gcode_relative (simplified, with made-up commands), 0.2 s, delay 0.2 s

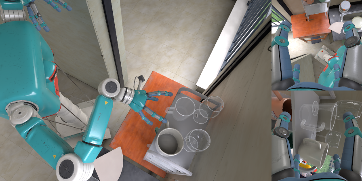R 563 -394 1408, 77 -47 -43, -10 -76 64, 126, tips 0 -73 123, 72 0 123, 0 72 123, -72 0 123. L 273 -25 1596, 37 -46 -81, -25 -89 39, 126, tips 0 73 123, 73 0 123, 0 -73 123, -73 0 123. Camera 421 -579 2153, 9 35 -93, 96 -27 -1

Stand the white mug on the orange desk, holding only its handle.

T1 G91 G1 X-6.9 Y-3.6 Z-2.8 A0.7 B1.1 C-2.2 S126.1
